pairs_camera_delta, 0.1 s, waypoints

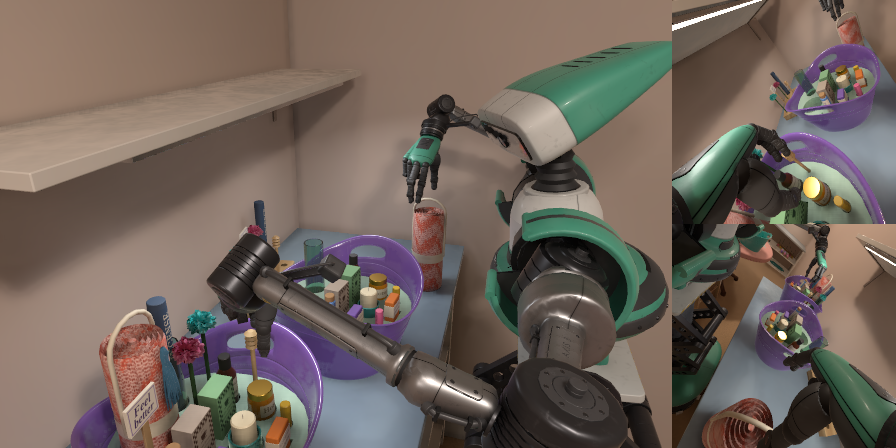R 225 -82 1266, 1 93 37, -55 32 -77, 96, tips 15 -12 123, 24 106 124, 6 107 125, -10 41 66, -21 40 59. L -107 159 729, -1 85 53, 21 52 -83, 43, tips 15 -18 124, 24 -76 125, 6 -76 125, -10 -40 66, -21 -39 60. Base. Camera 684, -2 -93 -37

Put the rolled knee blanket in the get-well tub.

R: position x=+23 y=-2 z=+39 rotation rx=-0.2 ry=-4.7 rz=-2.4 thumb thumb_x=+0 thumb_y=+0 thumb_z=+0 index index_x=+0 index_y=-1 index_z=+0 middle middle_x=+0 middle_y=+0 middle_z=+0 ring ring_x=+0 ring_y=+0 ring_z=+0 little little_x=+0 little_y=+0 little_z=+0 | L: position x=-1 y=+0 z=+0 rotation rx=+0.1 ry=-0.2 rz=+0.1 grip=-1 thumb thumb_x=+0 thumb_y=+0 thumb_z=+0 index index_x=+0 index_y=+0 index_z=+0 middle middle_x=+0 middle_y=+1 middle_z=+0 ring ring_x=+0 ring_y=+0 ring_z=+0 little little_x=+1 little_y=+0 little_z=-1 | base forward=+0 left=+0 turn_left=+0.0
